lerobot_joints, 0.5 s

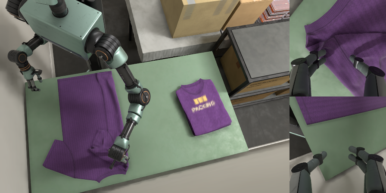R joints -29 2 139 19 -96 -20, 297 -171 64, 21 29 -93, 87 38 31, 55, tips 0 -36 145, 12 35 146, -12 35 147. L joints 8 41 86 40 -95 84, 450 484 34, 0 0 -100, -5 -100 0, 60, tips 0 39 146, 12 -37 146, -12 -38 147. Torso joints 751. Base. Camera 502 567 1364, -33 -8 -94, -44 89 8
{"right_j1.pos": -29.2, "right_j2.pos": 1.8, "right_j3.pos": 138.6, "right_j4.pos": 18.6, "right_j5.pos": -96.1, "right_j6.pos": -19.9, "right_grip.pos": 43, "right_thumb_x.pos": 0.0, "right_thumb_y.pos": -36.4, "right_thumb_z.pos": 145.4, "right_index_x.pos": 11.5, "right_index_y.pos": 35.3, "right_index_z.pos": 146.5, "right_middle_x.pos": -11.5, "right_middle_y.pos": 35.0, "right_middle_z.pos": 146.5, "left_j1.pos": 8.2, "left_j2.pos": 40.8, "left_j3.pos": 85.6, "left_j4.pos": 40.3, "left_j5.pos": -94.8, "left_j6.pos": 84.3, "left_grip.pos": 47, "left_thumb_x.pos": 0.0, "left_thumb_y.pos": 39.2, "left_thumb_z.pos": 145.7, "left_index_x.pos": 11.5, "left_index_y.pos": -37.5, "left_index_z.pos": 146.5, "left_middle_x.pos": -11.5, "left_middle_y.pos": -37.9, "left_middle_z.pos": 146.8, "t1.pos": 751.4, "forward.pos": 0.0, "left.pos": 0.0, "turn_left.pos": 0.0}

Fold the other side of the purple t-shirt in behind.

{"right_j1.pos": -29.3, "right_j2.pos": 1.8, "right_j3.pos": 138.6, "right_j4.pos": 18.6, "right_j5.pos": -96.1, "right_j6.pos": -19.9, "right_grip.pos": 44, "right_thumb_x.pos": 0.0, "right_thumb_y.pos": -36.7, "right_thumb_z.pos": 145.5, "right_index_x.pos": 11.5, "right_index_y.pos": 35.7, "right_index_z.pos": 146.5, "right_middle_x.pos": -11.5, "right_middle_y.pos": 35.6, "right_middle_z.pos": 146.6, "left_j1.pos": 14.0, "left_j2.pos": 38.8, "left_j3.pos": 78.3, "left_j4.pos": 37.5, "left_j5.pos": -94.8, "left_j6.pos": 79.9, "left_grip.pos": 48, "left_thumb_x.pos": 0.0, "left_thumb_y.pos": 38.6, "left_thumb_z.pos": 145.9, "left_index_x.pos": 11.5, "left_index_y.pos": -37.7, "left_index_z.pos": 146.5, "left_middle_x.pos": -11.5, "left_middle_y.pos": -38.4, "left_middle_z.pos": 146.8, "t1.pos": 751.4, "forward.pos": 0.0, "left.pos": -0.1, "turn_left.pos": 0.0}
